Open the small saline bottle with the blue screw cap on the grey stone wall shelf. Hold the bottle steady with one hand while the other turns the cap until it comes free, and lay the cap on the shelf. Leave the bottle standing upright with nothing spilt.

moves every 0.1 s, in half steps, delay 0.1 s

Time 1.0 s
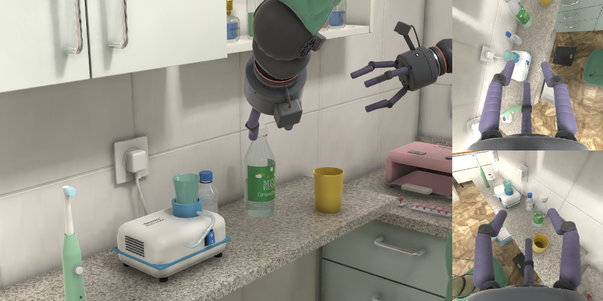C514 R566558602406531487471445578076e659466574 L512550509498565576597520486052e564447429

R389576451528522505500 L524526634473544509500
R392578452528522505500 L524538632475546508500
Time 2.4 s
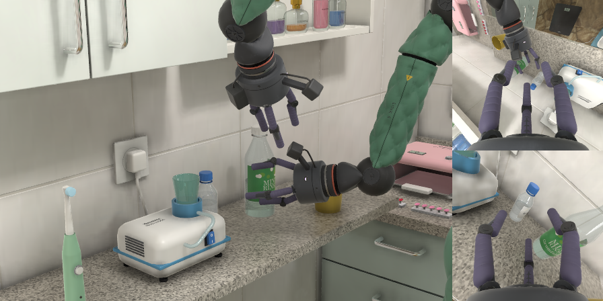C514 R510605587408519534500412548076e605513570 L520564551527584547485552416052e538458463

R495512505500502500500
hold
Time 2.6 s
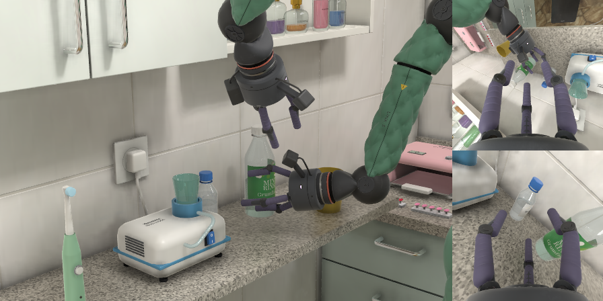C514 R509608588408519535500412548076e603517570 L520564551527584547466554423052e538458463

R502498500
hold
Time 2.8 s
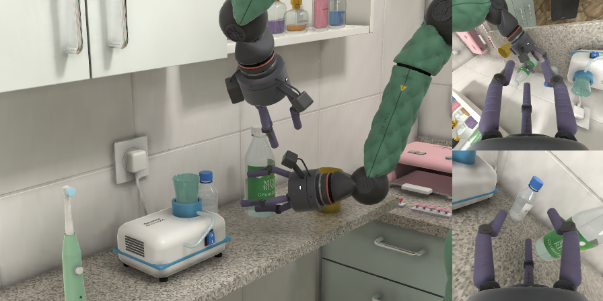C514 R509608588408519535500412548076e602518570 L520564551527584547463555425052e538458463

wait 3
R504494499 L504494499
R504492499
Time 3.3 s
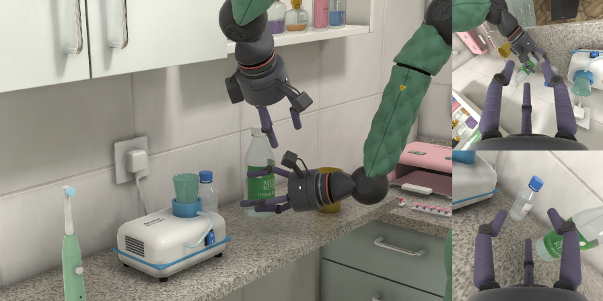C514 R509608588408519535500412548076e602518570 L520564551527584547463555425052e538458463

hold
hold
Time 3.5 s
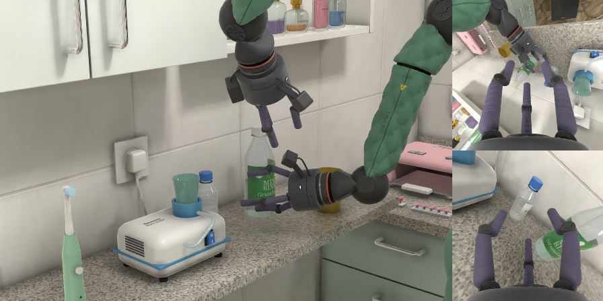C514 R509608588408519535500412548076e603517570 L520564551527584548463555425052e538458463

hold
R483504506 L503496497512538522500
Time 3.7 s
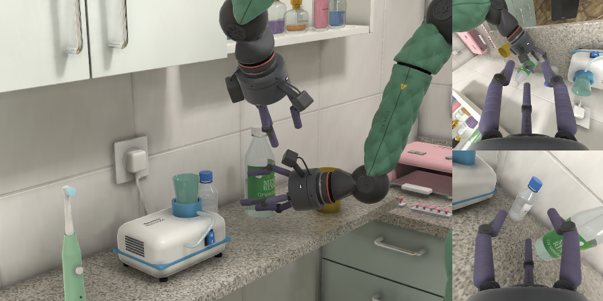C514 R509608588408519535500412548076e603517570 L520564551527584547463555425052e538458463

R461512516 L503496497525578543500
R440520523 L504496499534610562500
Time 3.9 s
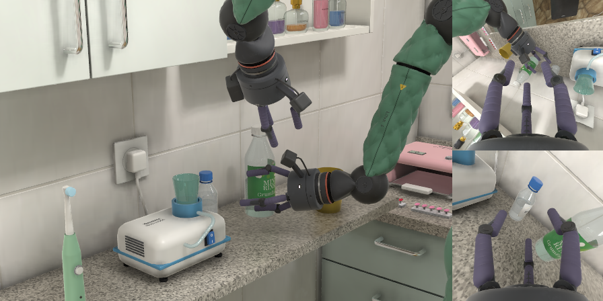C514 R508608588408519535500412548076e602517570 L520564551527584547453554430052e538458463

R429524528 L502498500539622569500
R423522529 L502498500540626573500
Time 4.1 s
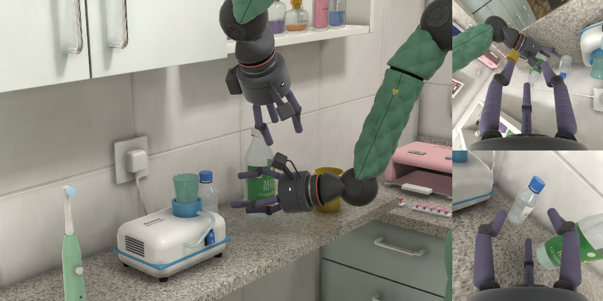C514 R502610590408519536501412548076e600520570 L520564551527584547426550454052e539458463

R423520529 L504498499540626573500
R430514525 L502496500540626573500
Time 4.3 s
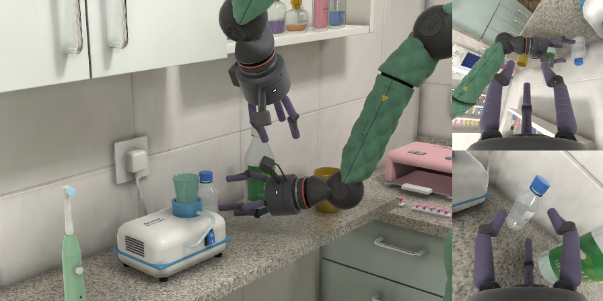C514 R496612593408519535501412548076e597524570 L520564551527584547408537488052e539458463

R441510521 L504496499540628573500
R457506517 L502496500540628573500
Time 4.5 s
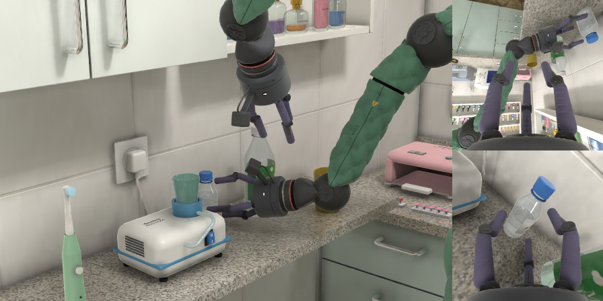C514 R490614595408519535501412548076e594528569 L520564551527584547405517524052e539458463

R470504511 L504498499539622569500
R483500506 L504498499529588551500
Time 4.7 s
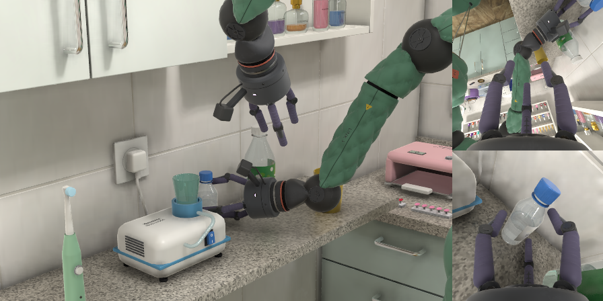C514 R487615596408519536501412548076e592530568 L520564551527584547418495557052e539458463

R492498502 L502496500517550529500
hold
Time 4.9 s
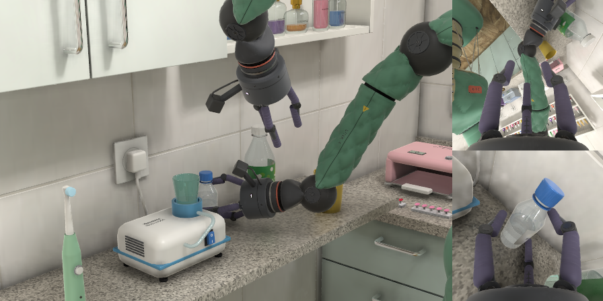C514 R485615597408519535500412548076e591531568 L520564551527584547436479574052e539459463

R502498500500500500460
R502498500500500500460
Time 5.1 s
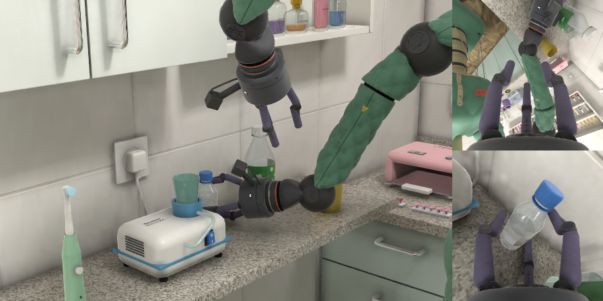C514 R485615597408519535500412548076e591531568 L520564551527584547440476577052e539459462

R502496500500500500460
hold
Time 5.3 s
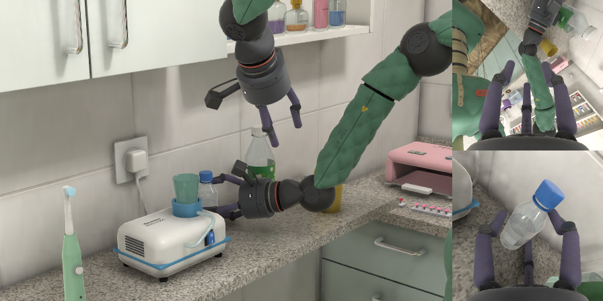C514 R485615597408519535500412548076e591532568 L520564551527584548441476577052e539459462

hold
R504496499500500500460
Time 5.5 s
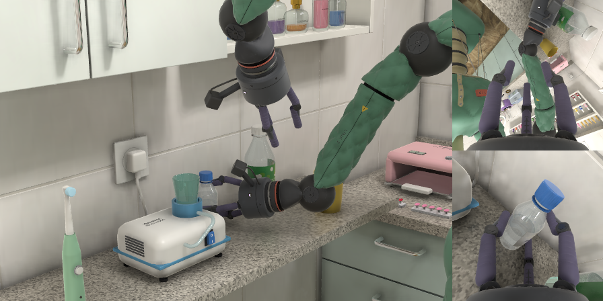C514 R485615597408519536500412548063e591531568 L520564551527584548441476577052e539459462

R504498499500500500490
R504498499500500500490
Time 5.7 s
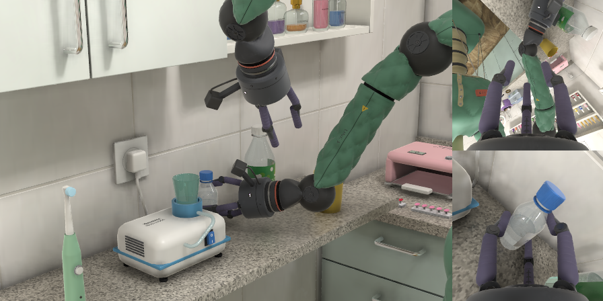C514 R485615597408519536500412548063e591531568 L520564551527584548441476577052e539459462

R504498499500500500490
hold
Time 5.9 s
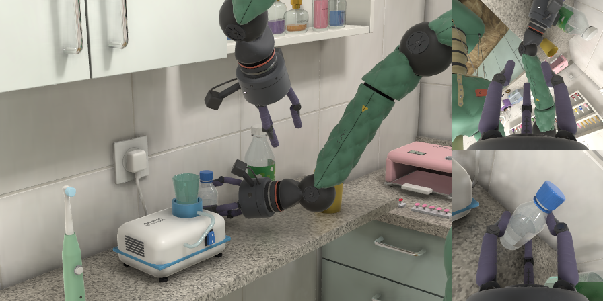C514 R485615597408519536500412548063e591531568 L520564551527584548441476577052e539459462

hold
hold
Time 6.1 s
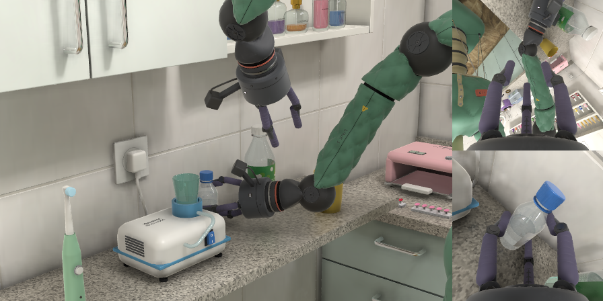C514 R485615597408519536501412548063e591531568 L520564551527584548441476577052e539459462

hold
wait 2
R515488494500498500500 L504498499508528517500
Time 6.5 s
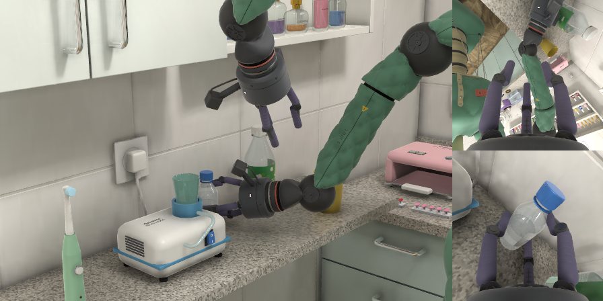C514 R485615597408519535501412548063e591531568 L520564551527584548441476577052e539459462

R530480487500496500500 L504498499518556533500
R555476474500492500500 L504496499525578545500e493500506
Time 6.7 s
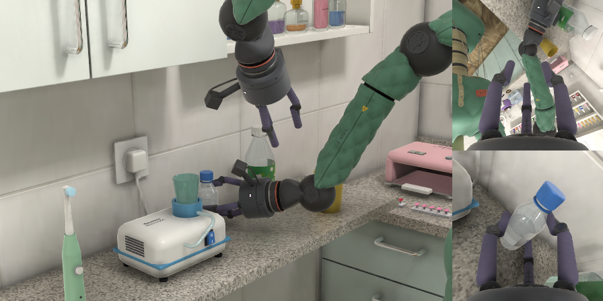C514 R485615597408519535500412548063e591531568 L520564551527584547443474578052e539459463

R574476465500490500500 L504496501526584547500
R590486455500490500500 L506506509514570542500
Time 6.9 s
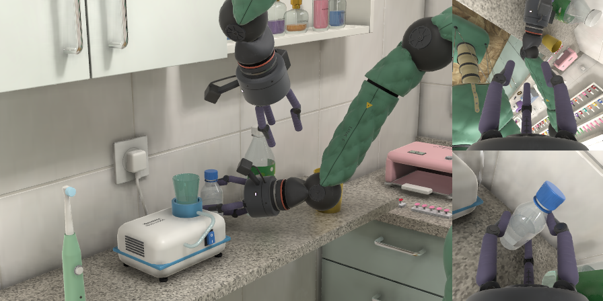C514 R488613595408519534499412548063e593528569 L520564551527584548463463585052e540459462

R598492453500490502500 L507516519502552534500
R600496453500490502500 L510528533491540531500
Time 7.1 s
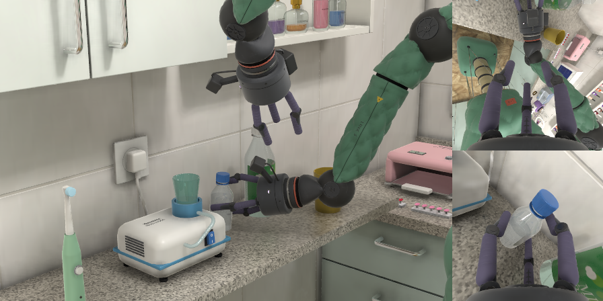C514 R495612592407520531498412548064e596525570 L520564551527584547488455588052e539458463

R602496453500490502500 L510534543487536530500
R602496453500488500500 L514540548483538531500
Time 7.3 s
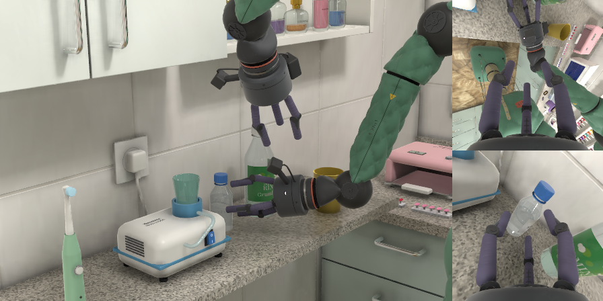C514 R503612588406519529497412548064e600522571 L521566554525587543502456590052e539459466

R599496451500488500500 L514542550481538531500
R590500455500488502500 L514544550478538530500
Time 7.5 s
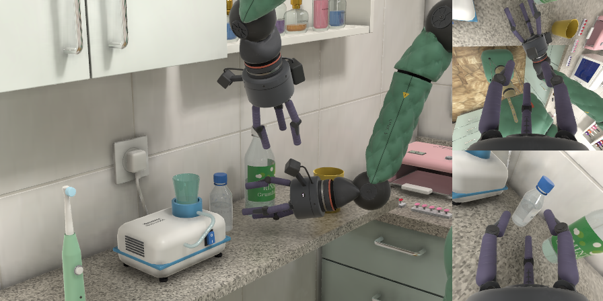C514 R511612584406520526495412548064e604520573 L522570557522591536515460591052e539461472

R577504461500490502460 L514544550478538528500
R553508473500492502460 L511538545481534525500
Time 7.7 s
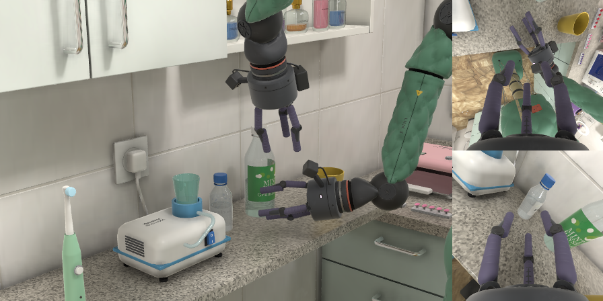C514 R518612581405520523493412548053e608519574 L523573561517594529528467590052e539463478

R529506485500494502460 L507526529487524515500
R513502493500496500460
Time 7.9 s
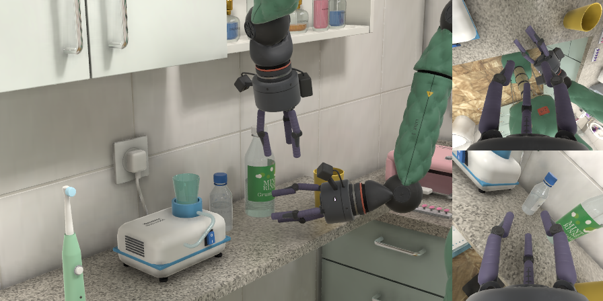C514 R523613578404519521493412547053e611519575 L524577565513597522539475589052e539466485

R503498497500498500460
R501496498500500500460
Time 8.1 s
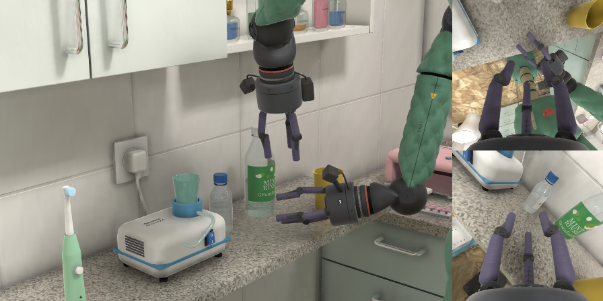C514 R525614578404519520492412547039e612520576 L524579567511598518544479587052e540467488

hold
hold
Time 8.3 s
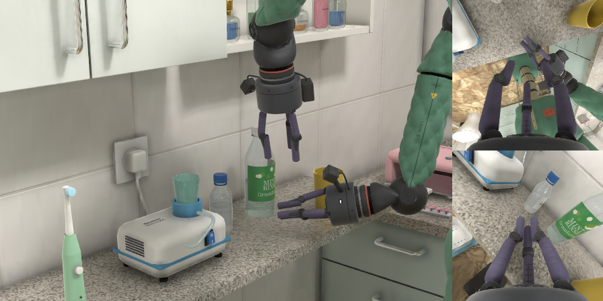C514 R525614577404519519492412547005e612520576 L524579567511598518544479587052e540467489

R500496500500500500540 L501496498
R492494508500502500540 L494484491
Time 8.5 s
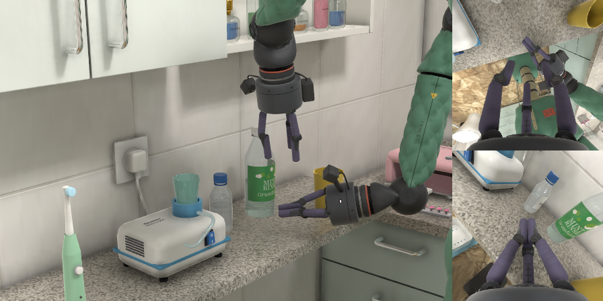C514 R525614577404519520492412547002e612520576 L524579567511598518544479587052e540467489

R480492517500506500540 L487472482
R466490529500510500540 L482462478
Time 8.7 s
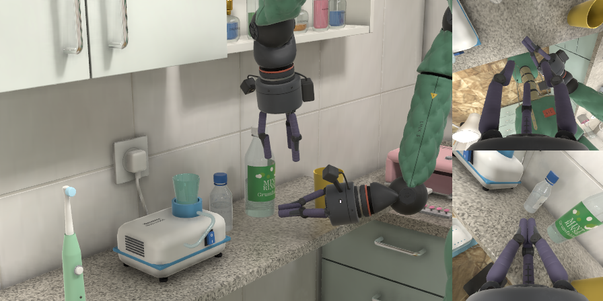C514 R524614578404519520492412547002e612520576 L524578567511598518544479587052e540467488

R457488535500512500540 L482464476
R459488535500512500540 L487472482
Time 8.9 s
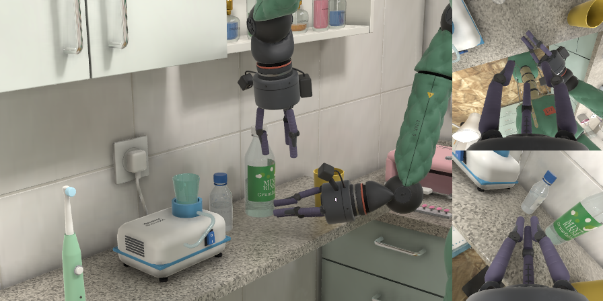C514 R522613580404519522493412548022e611520576 L522576566511598518544479587052e540466486

R466490531500512500535
R478492520
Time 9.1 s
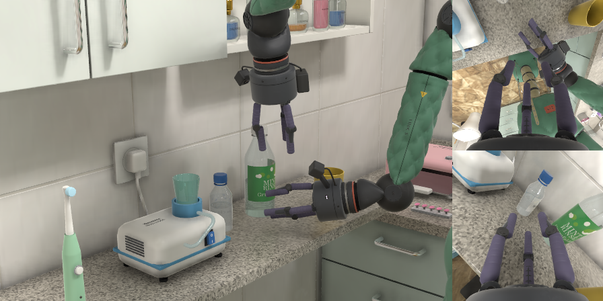C514 R518612583405519525495412548042e609520575 L521573564511598518544479587052e540465484

hold
hold
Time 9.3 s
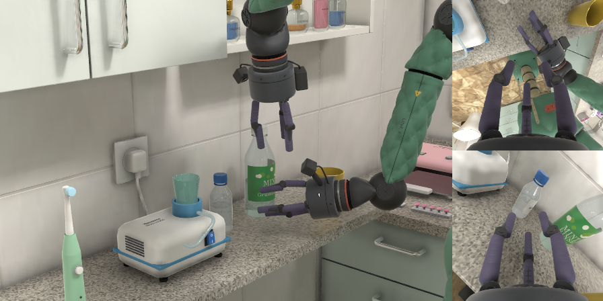C514 R516612585406519528496412548052e607520574 L520573564511598518544479587052e540464484

hold
hold
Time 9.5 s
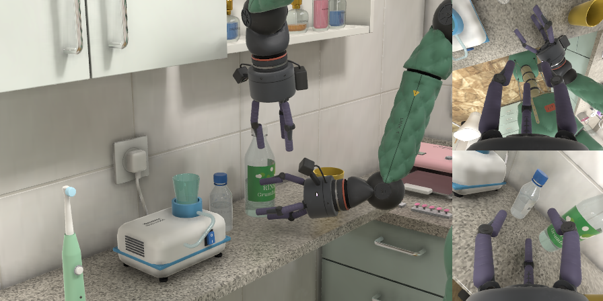C514 R516612586406519528497412548076e607520574 L520573564511598518544479587052e540464484

hold
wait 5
R473500507
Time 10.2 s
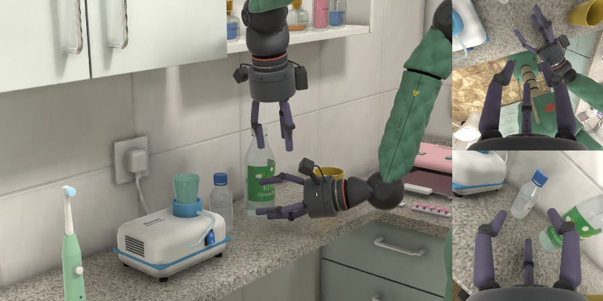C514 R515612586406519528497412548076e607520574 L520573564511598518544479587052e540464484

R444502516
R415506523 L501498498
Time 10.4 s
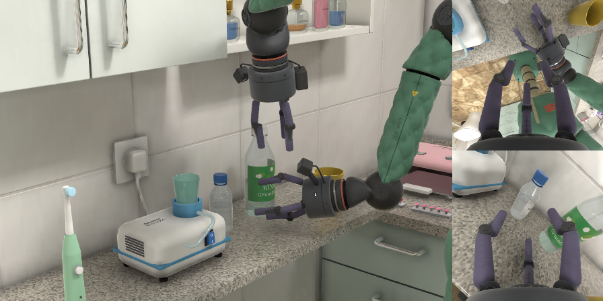C514 R514612586406519528497412548076e607520574 L521573564511598518544479587052e540464484

R404508528
R409510524
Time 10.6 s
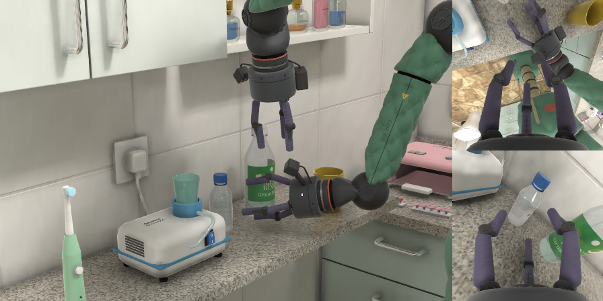C514 R507613588406519528497412548076e603522573 L521573564511598518544479587052e540464484

R423508521
R442506516
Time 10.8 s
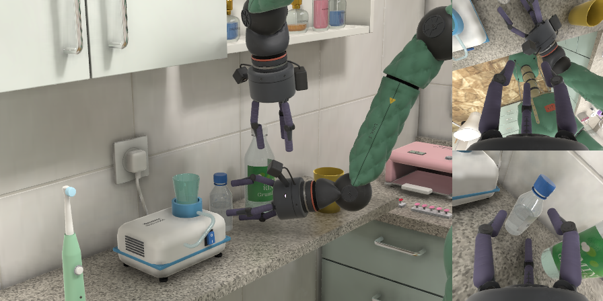C514 R499614591406519528497412548076e599525572 L520573564511598518544479587052e540464484

R460502512
R477500508
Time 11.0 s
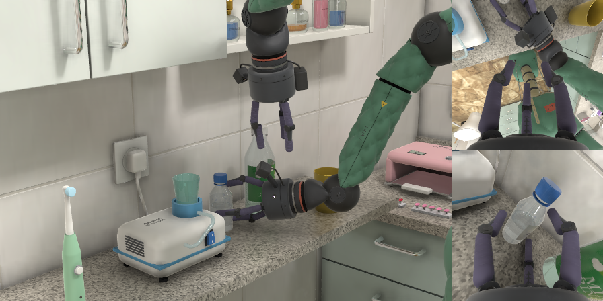C514 R494615592406519528497412548076e597527571 L520573564511598518544479587052e540464484

hold
hold
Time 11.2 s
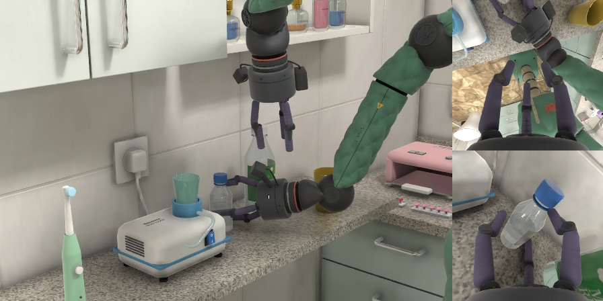C514 R492615593406519528497412548076e595528571 L520573564511598518544479587052e540464484

R500498498500500500460
R501496498500500500460
R502496500500500500460
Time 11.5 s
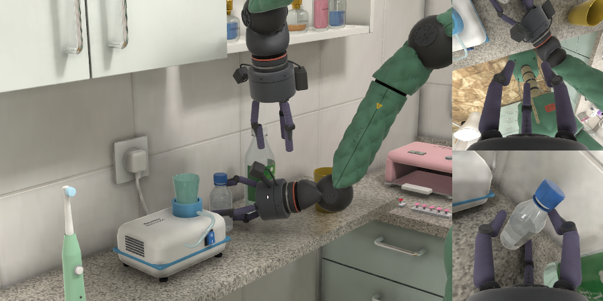C514 R492615593406519528497412548076e595529571 L520573564511598518544479587052e540464484

R502496500500500500460
R502496500500500500460
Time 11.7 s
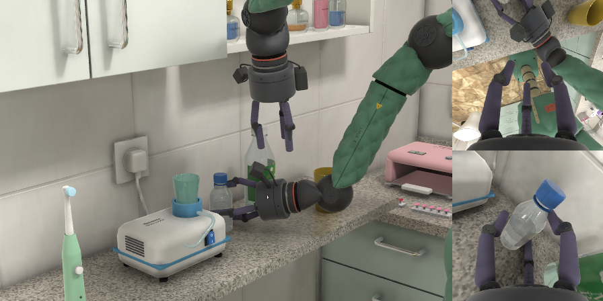C514 R492615593406519528497412548063e595529571 L520573564511598518544479587052e540464484

R502496500500500500490
R502498500500500500490
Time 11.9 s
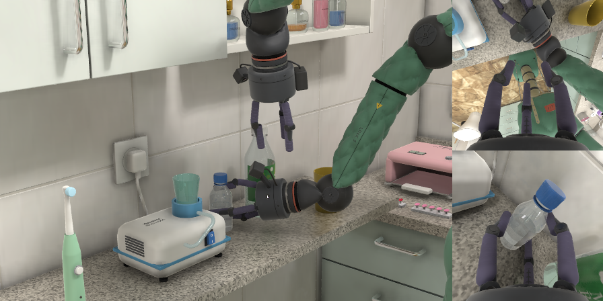C514 R492615593406519528496412548063e595528571 L520573564511598518544479587052e540464484

R502498500500500500490
hold
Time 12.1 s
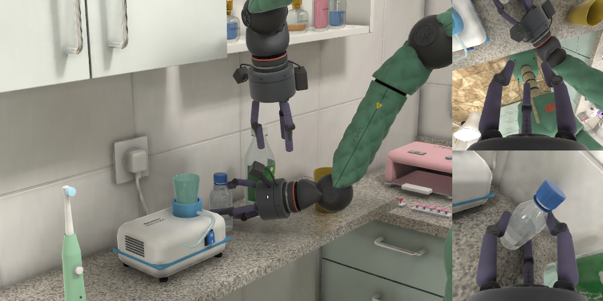C514 R492615593406519528496412548063e595528571 L520573564511598518544479587052e540464484

hold
hold
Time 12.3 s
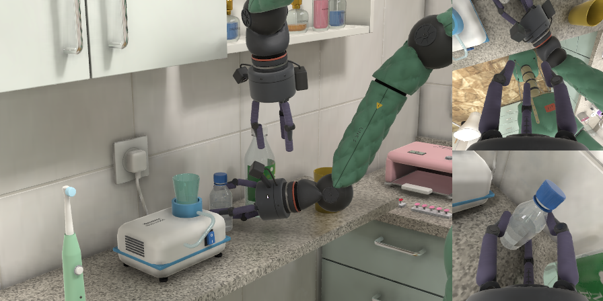C514 R492615593406519528496412548063e595528571 L520573564511598518544479587052e540464484

hold
R513488493500498500500
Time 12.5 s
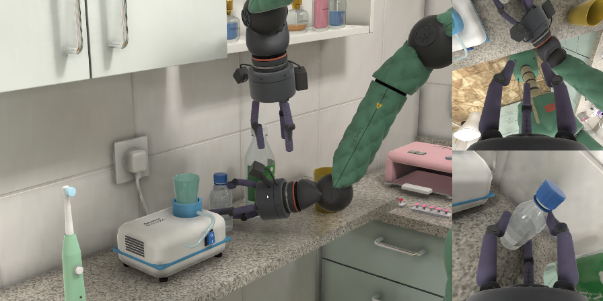C514 R492615593406519528496412548063e595528571 L520573564511598518544479587052e540464484

R530478487
R555476474500496500500
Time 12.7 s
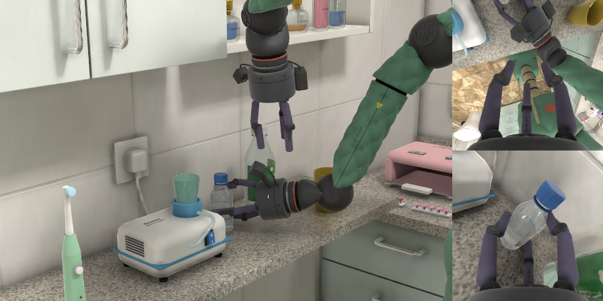C514 R493615592406520528496412548062e595528571 L520573564511598518544479587052e540464484

R578478465500494502500 L504498499
R592488455500492502500 L508504508497506505500
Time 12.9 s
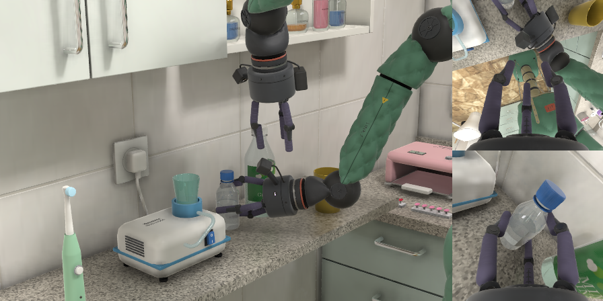C514 R497613590406520527495413548062e597525571 L520573564511598518544479587052e540464484

R600492453500492502500 L513516521492514508500
R602494453500492502500 L519530536488520511500
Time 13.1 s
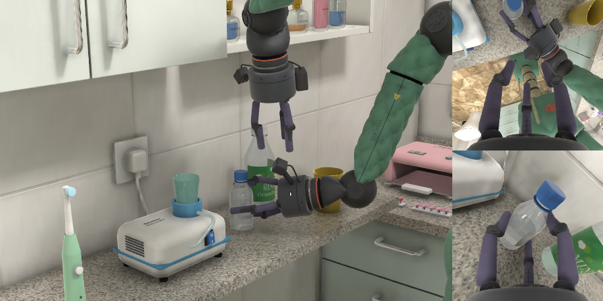C514 R504612587405520525495412548062e601523572 L521573564510598517546480587052e540464484

R600496455500492500500 L522542546485526514500
R592500457500492500500 L522554546483528514500
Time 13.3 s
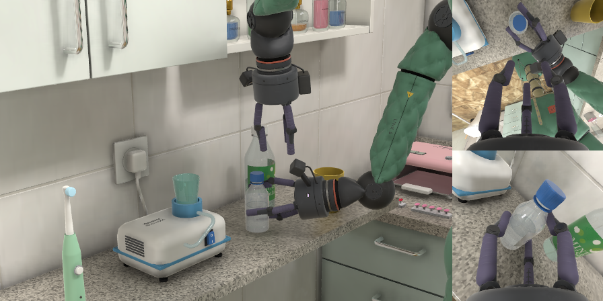C514 R512612583405519523494412548062e605521573 L522576567508599513551484584052e540466488

R579504460500492502500 L520560540483528514500
R555512472500492502500 L515556529485526514500
